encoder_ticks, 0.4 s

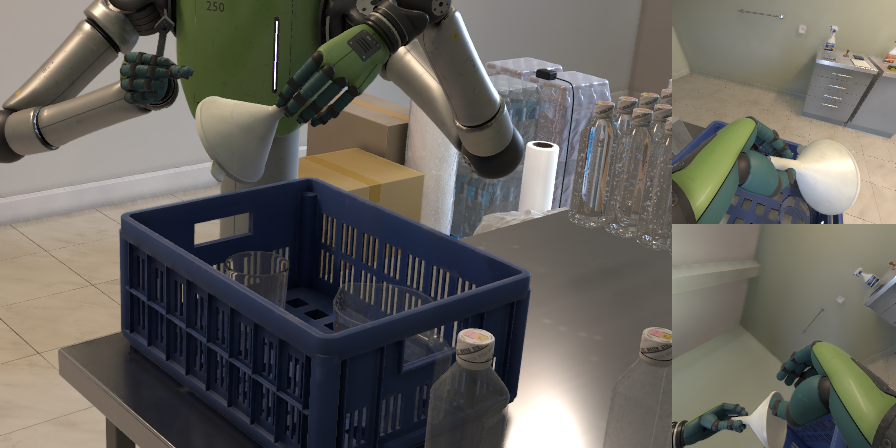R joints 38 32 -66 139 -44 -62 154, 440 17 359, 50 85 18, 80 -53 29, 24, tips 15 27 124, 21 66 125, 4 66 125, -13 68 121, -27 69 109. L joints 53 45 -12 104 78 -87 47, 560 237 366, -2 -67 -74, -100 3 -1, 11, tips 15 -35 124, 21 -61 126, 4 -61 125, -13 -55 122, -28 -57 110. Camera 1832 641 692, -91 -24 -35, -27 96 6
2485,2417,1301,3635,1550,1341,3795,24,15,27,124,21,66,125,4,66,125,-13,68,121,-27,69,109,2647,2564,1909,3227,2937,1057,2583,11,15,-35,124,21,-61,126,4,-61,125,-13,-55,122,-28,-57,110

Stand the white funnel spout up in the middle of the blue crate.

2485,2417,1300,3635,1549,1341,3795,25,15,27,124,21,66,125,4,66,125,-12,68,121,-27,69,109,2729,2575,1827,3217,2879,999,2479,0,17,-52,118,20,-49,121,4,-55,123,-13,-55,122,-27,-57,110
